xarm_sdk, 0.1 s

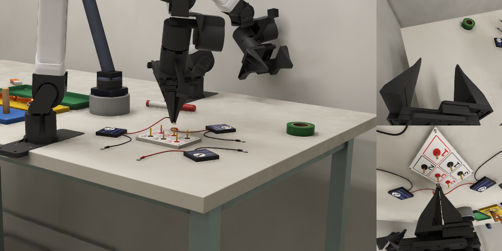R 267 -124 46, -25 23 -94, -65 -76 -1, 3. L 301 336 107, 72 -41 -56, -54 -84 -8, 75. Camera 953 -1208 333, -50 83 -23, 85 52 2
right.set_servo_cartesian([266.6, -124.1, 45.6, -179.6, 19.9, -40.6])
right.set_gripper_position(38)
left.set_servo_cartesian([300.9, 336.1, 107.3, -171.6, -55.6, -39.4])
left.set_gripper_position(850)

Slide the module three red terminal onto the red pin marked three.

right.set_servo_cartesian([267.5, -124.5, 44.9, -179.5, 19.9, -39.9])
right.set_gripper_position(0)
